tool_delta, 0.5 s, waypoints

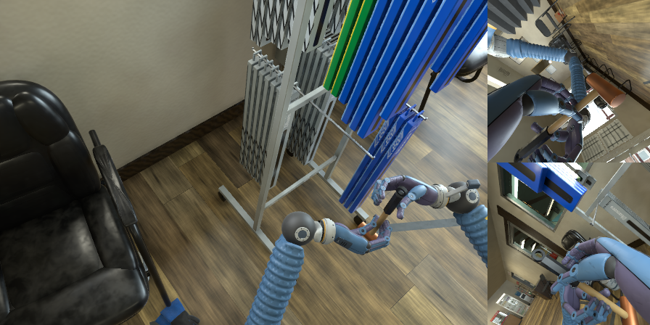R 415 825 414, -75 -19 -63, -64 4 76, 45, tips 15 11 145, 23 72 143, 6 72 142, -10 72 137. L 418 932 413, 82 11 57, -57 -1 82, 12, tips 15 -28 145, 23 -56 142, 6 -54 142, -10 -55 137. Camera 1754, 5 84 54, 100 -6 0

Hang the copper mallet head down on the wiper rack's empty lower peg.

R498499497501500500483t500507500i500488500m500490500r500490500 L499500500500500500489t498474497i498514494m499507497r500505498
